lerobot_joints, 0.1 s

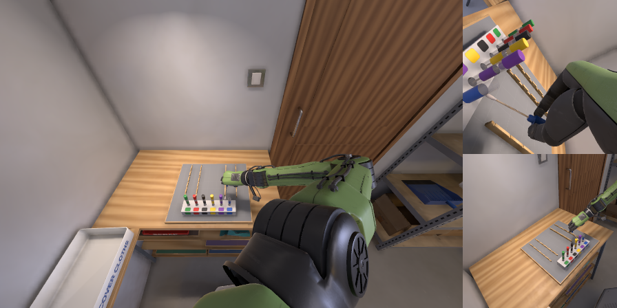R joints -38 68 107 -6 31, 404 -403 114, 43 -21 -88, 78 57 25, 4, tips 15 32 125, 16 59 126, 6 44 72, -10 40 64. Torso joints 800. Base. Head -51 44. Camera 102 -64 759, 45 -56 -69, -78 -63 0
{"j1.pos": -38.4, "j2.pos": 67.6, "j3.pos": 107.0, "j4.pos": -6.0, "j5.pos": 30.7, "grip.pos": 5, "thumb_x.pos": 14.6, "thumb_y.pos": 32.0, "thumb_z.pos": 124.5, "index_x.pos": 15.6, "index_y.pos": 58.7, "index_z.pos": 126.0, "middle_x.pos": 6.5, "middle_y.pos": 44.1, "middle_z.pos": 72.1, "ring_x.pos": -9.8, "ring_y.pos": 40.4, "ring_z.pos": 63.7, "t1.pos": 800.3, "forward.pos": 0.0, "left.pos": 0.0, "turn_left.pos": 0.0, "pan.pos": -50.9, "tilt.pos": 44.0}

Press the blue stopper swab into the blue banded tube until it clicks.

{"j1.pos": -40.5, "j2.pos": 72.4, "j3.pos": 102.9, "j4.pos": 10.3, "j5.pos": 17.5, "grip.pos": 1, "thumb_x.pos": 14.8, "thumb_y.pos": 35.5, "thumb_z.pos": 124.6, "index_x.pos": 15.8, "index_y.pos": 55.6, "index_z.pos": 125.9, "middle_x.pos": 6.4, "middle_y.pos": 44.0, "middle_z.pos": 71.9, "ring_x.pos": -9.8, "ring_y.pos": 40.4, "ring_z.pos": 63.6, "t1.pos": 800.3, "forward.pos": 0.0, "left.pos": 0.0, "turn_left.pos": 0.0, "pan.pos": -50.9, "tilt.pos": 44.0}
